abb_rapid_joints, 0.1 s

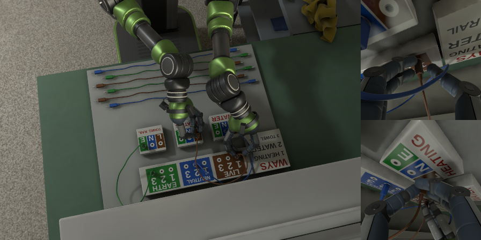R joints -25 17 87 141 54 84, 690 14 63, 51 34 -79, -74 64 -21, 1, tips 0 -9 142, 12 0 141, -12 17 147. L joints -13 26 73 130 59 100, 777 143 63, 61 -9 -79, 40 89 21, 16, tips 0 18 146, 12 -14 146, -12 -16 146. Torso joints 547. Base. Camera 899 -115 992, -27 9 -96, 20 98 4
T_ROB_R: MoveAbsJ [-24.9,16.6,87.3,141.4,53.5,84.3], vmax, fine, tool0;
T_ROB_R: g_MoveTo 0.9;
T_ROB_R: Set_thumb [0.0,-9.5,142.4];
T_ROB_R: Set_index [11.5,0.0,140.6];
T_ROB_R: Set_middle [-11.5,17.1,146.5];
T_ROB_L: MoveAbsJ [-13.0,26.2,72.9,129.9,59.1,99.8], vmax, fine, tool0;
T_ROB_L: g_MoveTo 16.3;
T_ROB_L: Set_thumb [0.0,18.2,145.8];
T_ROB_L: Set_index [11.5,-14.3,146.0];
T_ROB_L: Set_middle [-11.5,-16.2,146.4];
Set_torso [546.6];
Set_base [0.0,0.0,0.0];

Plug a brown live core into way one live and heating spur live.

T_ROB_R: MoveAbsJ [-24.8,16.0,90.5,142.5,55.8,81.9], vmax, fine, tool0;
T_ROB_R: g_MoveTo 14.9;
T_ROB_R: Set_thumb [0.0,-16.4,144.5];
T_ROB_R: Set_index [11.5,15.0,145.6];
T_ROB_R: Set_middle [-11.5,16.1,146.5];
T_ROB_L: MoveAbsJ [-13.1,25.0,76.9,131.1,61.0,97.4], vmax, fine, tool0;
T_ROB_L: g_MoveTo 19.7;
T_ROB_L: Set_thumb [0.0,18.1,145.3];
T_ROB_L: Set_index [11.5,-20.4,147.5];
T_ROB_L: Set_middle [-11.5,-16.5,146.0];
Set_base [-0.2,0.0,0.0];
